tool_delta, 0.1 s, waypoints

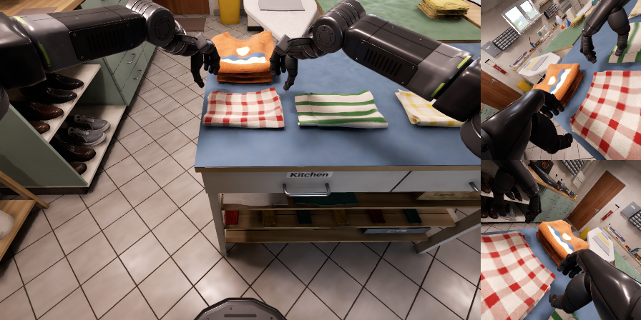R 113 359 570, -6 99 13, -42 -14 90, 46, tips 15 17 125, 21 77 125, 4 78 126, -12 78 122, -28 80 109. L -92 359 581, 7 99 12, -51 14 -85, 46, tips 15 -16 124, 21 -77 125, 4 -77 125, -13 -78 122, -27 -79 109. Base. Head 0 46. Camera 1307, 0 79 62, 100 0 0

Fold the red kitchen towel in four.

R501502502501500500501t500501500i500500500m500500500r500500500l500500500 L499499502499500500499t500500500m500501500r500500500l500500500 B500500499 E499499
